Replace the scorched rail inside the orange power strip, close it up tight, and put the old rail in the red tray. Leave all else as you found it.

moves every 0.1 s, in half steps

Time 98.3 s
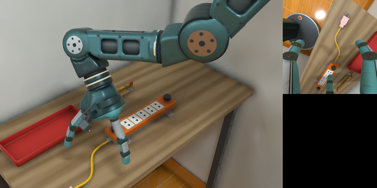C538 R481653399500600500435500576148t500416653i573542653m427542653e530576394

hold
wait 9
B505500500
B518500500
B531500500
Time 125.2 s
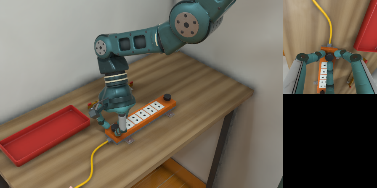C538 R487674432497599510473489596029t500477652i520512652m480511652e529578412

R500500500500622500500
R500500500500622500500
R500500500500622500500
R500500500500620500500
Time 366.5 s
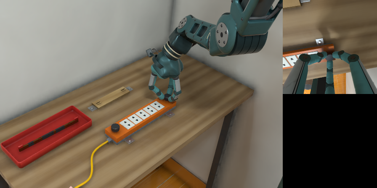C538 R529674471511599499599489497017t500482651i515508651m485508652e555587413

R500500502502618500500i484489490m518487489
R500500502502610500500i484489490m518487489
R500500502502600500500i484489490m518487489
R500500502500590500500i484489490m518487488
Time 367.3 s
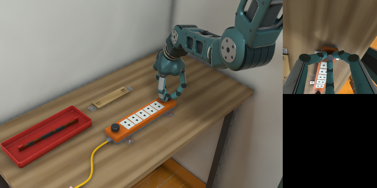C538 R529674471504599491546490412017t500483651i515509651m485508652e555589404

Ri484488490m518487488
Rt500513494i486490491m516488490
R500498502500492500500t500506497i493495496m508494496
R500498502498484500500t500499500i501500500m500500501
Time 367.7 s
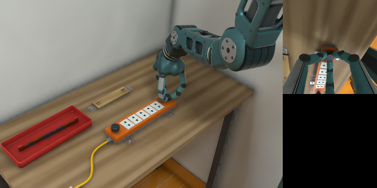C538 R529674471505600491547490412018t500483651i515509651m485509652e555589404

R500498500498462499500m499501500
R500500500500434498500t500498500i501501500
R500502498500412500500t500498500i501501500m499501499
R500500498498396500500t500497500i502501500m498501499
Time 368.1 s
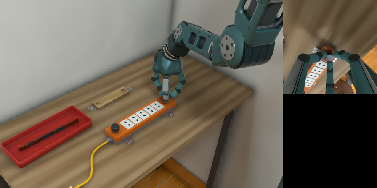C538 R529674471509599494577489438022t500480652i516510652m483510653e556589406

R500500500498386500500i502501500
R500500500500378502500t500499500
R498500500500376502500t500499500i502501500m498501500
R498500500500378500500
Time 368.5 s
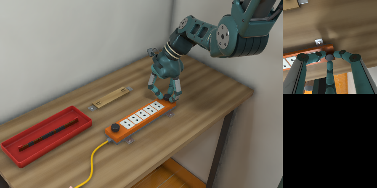C538 R529674471511599502598489515026t500478652i518511652m481511652e554587415

R500500500500378500500t500499501i502501501
R501500498498378500500t500499501
R501498498498378500500
R500498500500378498500m499500500
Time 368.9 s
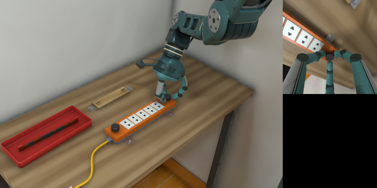C538 R529674471505599509553489584030t500477653i520512653m480511652e551583425

R500500500500378498500
R500500500500380500500
R500498500498380500500
R500498500500378500500
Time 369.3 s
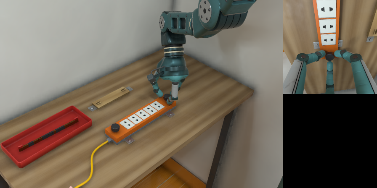C538 R529674471497599510471489595030t500477653i520512653m480512652e546580430

R500500500500378500500
R501502498500378498500
R500500502500378498500
R500500500502378500500
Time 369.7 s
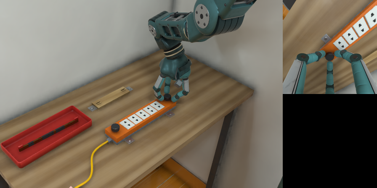C538 R529674471490599504409489540030t500477653i520512653m480512652e544581425

R500500500500378500500
R500500500500378500500
R499500502500380500500
R500500500502380500500
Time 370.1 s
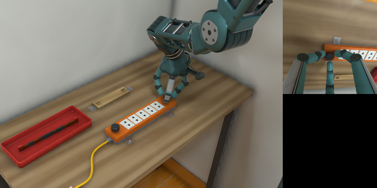C538 R529674471490599495410489458030t500477653i520512653m480512652e547586415

R500500500502378500500
R500500498500380500500
R500500500500384502500
R500500500500394502500
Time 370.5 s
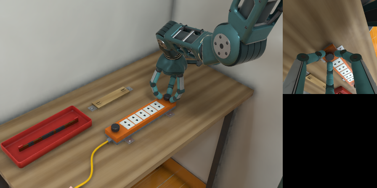C538 R528674471497599489471489405030t500477653i520512653m480512652e552588407

R500500502502406501500
R500500502502420500500
R500500502502450500500
hold
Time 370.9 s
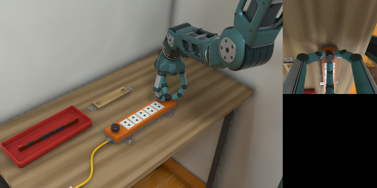C538 R529674472503599490525490404030t500477653i520512653m480512652e555589404

hold
hold
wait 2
R501502496
hold
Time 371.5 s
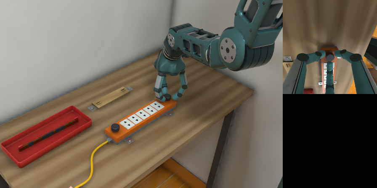C538 R529674471503599490526490404030t500477653i520512653m480512652e555589404

hold
hold
Rt500504500i497498500m502499500
R500500500500504500500t500505500i495497500m504498500
R500500500500508500500t500505500
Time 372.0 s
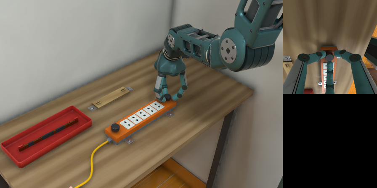C538 R529674471503599490525490404026t500479653i518511653m481511652e555589404

R500500500500518500500t500501500i495497500m504498501
R500500500498544500500m504498500
R501500498498572500500t500505498i495497497m504498498
R502500500500592500500t500515494i484491491m514492492
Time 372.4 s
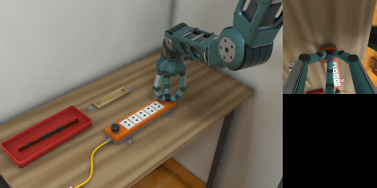C538 R529674471499599489497489401021t500480653i515509653m484509653e554589405

R500500500500606500500t500523488i476486483m523487484
R500500500500616500500
R500500500500622500500t500524487i475485482m525485483
R500498500500624498500t500526485i472484479m527484480
